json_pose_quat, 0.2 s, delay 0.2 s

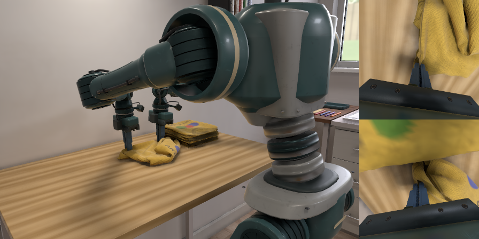R 573 -74 829, 0 6 -100, -100 -2 0, 4. L 562 87 839, 0 -4 -100, -100 -1 0, 2. Base. Camera -342 607 1186, 74 -64 -23, -66 -75 -2
{"right": {"position": [0.573, -0.074, 0.829], "rotation": [0.021, -0.713, 0.701, 0.019], "gripper": 0.004}, "left": {"position": [0.562, 0.087, 0.839], "rotation": [0.016, 0.710, -0.704, 0.015], "gripper": 0.002}, "base": [0.000, 0.000, 0.000]}

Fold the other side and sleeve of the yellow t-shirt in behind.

{"right": {"position": [0.573, -0.075, 0.828], "gripper": 0.031}, "left": {"gripper": 0.004}}
